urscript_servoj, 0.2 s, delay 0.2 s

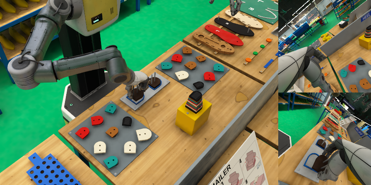R joints 60 70 -53 119 105 -61 -30, 560 -200 874, 1 0 -100, 8 100 0, 55, tips 12 13 134, 26 84 135, 7 85 135, -11 46 60. L joints 76 64 -36 114 72 -101 58, 645 261 1130, 0 0 -100, -100 0 0, 104, tips 9 10 133, 26 -112 135, 7 -113 135, -11 -44 71. Torso joints 599. Base. Camera 1171 -839 1837, -46 49 -74, 73 68 0
servoj([1.0402, 1.2266, -0.9243, 2.0727, 1.8354, -1.0574, -0.5169]) # right
rq_move(119) # right
set_thumb([0.012, 0.013, 0.134]) # right
set_index([0.026, 0.084, 0.135]) # right
set_middle([0.007, 0.085, 0.135]) # right
set_ring([-0.011, 0.046, 0.060]) # right
servoj([1.3194, 1.1249, -0.6227, 1.9875, 1.2602, -1.7626, 1.0150]) # left
rq_move(0) # left
set_thumb([0.009, 0.010, 0.133]) # left
set_index([0.026, -0.112, 0.135]) # left
set_middle([0.007, -0.113, 0.135]) # left
set_ring([-0.011, -0.044, 0.071]) # left
set_torso([0.599])
set_base([0.000, 0.000, 0.0000])

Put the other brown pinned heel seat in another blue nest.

servoj([1.0132, 1.1942, -0.9396, 2.1173, 1.8139, -1.0482, -0.5401]) # right
rq_move(155) # right
set_thumb([0.013, 0.035, 0.131]) # right
set_index([0.025, 0.074, 0.134]) # right
set_middle([0.007, 0.073, 0.132]) # right
